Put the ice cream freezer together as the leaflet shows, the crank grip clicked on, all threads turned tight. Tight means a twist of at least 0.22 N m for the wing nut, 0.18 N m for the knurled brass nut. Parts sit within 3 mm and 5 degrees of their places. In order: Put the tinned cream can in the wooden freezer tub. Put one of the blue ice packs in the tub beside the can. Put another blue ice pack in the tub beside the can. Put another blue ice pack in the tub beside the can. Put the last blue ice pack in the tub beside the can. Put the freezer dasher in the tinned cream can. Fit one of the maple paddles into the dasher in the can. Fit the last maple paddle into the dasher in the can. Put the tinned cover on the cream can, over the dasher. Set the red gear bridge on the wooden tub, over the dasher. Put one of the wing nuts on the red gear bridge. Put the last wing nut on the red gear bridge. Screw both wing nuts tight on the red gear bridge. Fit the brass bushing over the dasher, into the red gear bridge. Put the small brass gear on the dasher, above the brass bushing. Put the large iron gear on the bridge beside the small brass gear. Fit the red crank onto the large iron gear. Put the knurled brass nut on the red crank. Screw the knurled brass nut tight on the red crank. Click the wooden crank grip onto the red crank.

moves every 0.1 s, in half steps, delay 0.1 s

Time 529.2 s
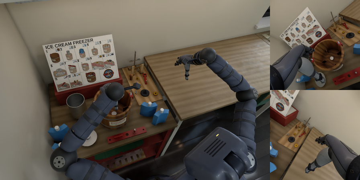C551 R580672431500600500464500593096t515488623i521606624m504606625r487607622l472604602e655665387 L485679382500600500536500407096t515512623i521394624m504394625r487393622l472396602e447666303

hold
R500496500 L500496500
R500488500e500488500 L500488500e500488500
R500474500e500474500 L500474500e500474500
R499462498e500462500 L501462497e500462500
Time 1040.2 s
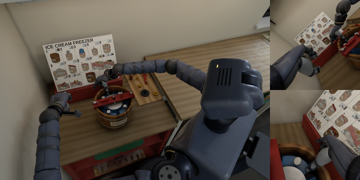C551 R460724429491596474413504548069t515489623i515603625m506543574r490540566l479539560e566666434 L428688377496594534509534407033t515477624i524429625m506430625r490459566l478460559e455646263

R500508500
R502504499
R504506499
R502506499
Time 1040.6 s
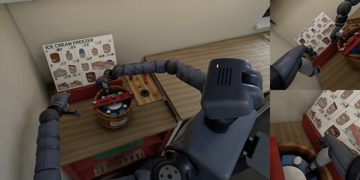C551 R460726429490596474413504548069t515489623i515603625m506543574r490540566l479539560e566666433 L428688377496594534509534407033t515477624i524429625m506430625r490459566l478460559e455646263

R502504499
hold
R500504500
hold
R497502499
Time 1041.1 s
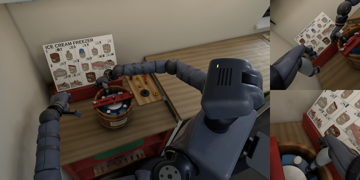C551 R460726429491596474413505548069t515489623i515603625m506543574r490540566l479539560e566667433 L429688377496594534509534407033t515477624i524429625m506430625r490459566l478460559e455646263

Rt500501500
R497504499
R497504499
R497502499
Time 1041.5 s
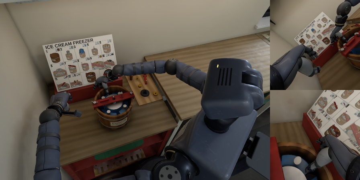C551 R460726429491596474413505548070t515488623i515603625m506543574r490540566l479539560e566667433 L429688377496594534509534407033t515477624i524429625m506430625r490459566l478460559e455646263

Rt500503501
hold
Rt501504501
hold
R498502501t501505501
hold
R496504501
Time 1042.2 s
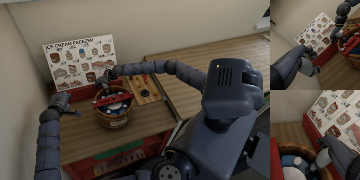C551 R460726429491596474413505548070t515488623i515603625m506543574r490540566l479539560e565667433 L429688377496594534509534407033t515477624i524429625m506430625r490459566l478460559e455646263

R494504502t500505501
hold
R496504501t500506501
hold
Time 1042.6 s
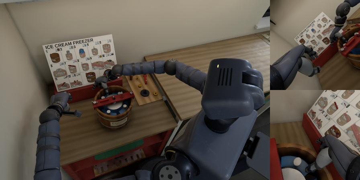C551 R459726429491596474413505548069t516489623i515603625m506543574r490540566l479539560e565667432 L429688377496594534509534407033t515477624i524429625m506430625r490459566l478460559e455646263

hold
hold
hold
hold
Rt499502500
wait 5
Rt498502500
hold
hold
hold
hold
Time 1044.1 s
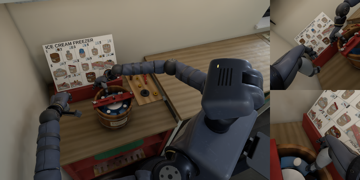C551 R459726429491596474413505548066t516492623i515603625m506543574r490540566l479539560e564667432 L429688377496594534509534407033t515477624i524429625m506430625r490459566l478460559e455646263

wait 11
Rt498502501
hold
hold
hold
hold
hold
Rt497502500
hold
hold
R501506502
R501504502
hold
R501502502
R501500502t498502500
hold
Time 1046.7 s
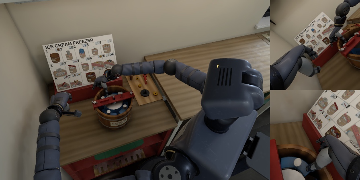C551 R459726428491596474413505548066t515492623i515603625m506543574r490540566l479539560e564667432 L429688377496594534509534407033t515477624i524429625m506430625r490459566l478460559e455646263

R501498504t499502500
R501496502
R500494500
R500490500t501497500
